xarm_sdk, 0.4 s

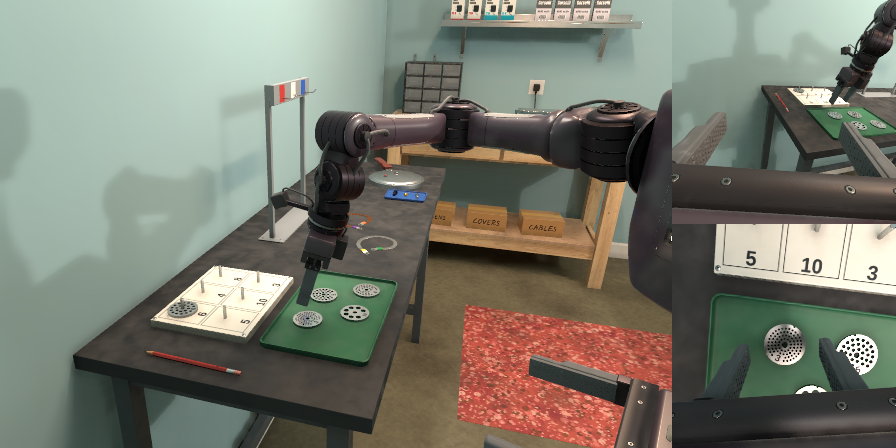R 516 -404 73, 24 -10 -96, -37 -93 0, 67. L 442 72 192, 58 -81 -7, -81 -59 6, 110. Camera 709 350 495, -29 -89 -36, -95 30 2
right.set_servo_cartesian([515.8, -404.5, 72.5, 179.9, -15.3, -21.8])
right.set_gripper_position(516)
left.set_servo_cartesian([441.7, 72.5, 192.2, 140.2, -84.5, -14.4])
left.set_gripper_position(850)

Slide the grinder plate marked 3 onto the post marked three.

right.set_servo_cartesian([516.5, -403.8, 52.7, 179.9, -14.8, -21.8])
left.set_servo_cartesian([441.7, 72.4, 192.2, 139.6, -84.6, -13.8])
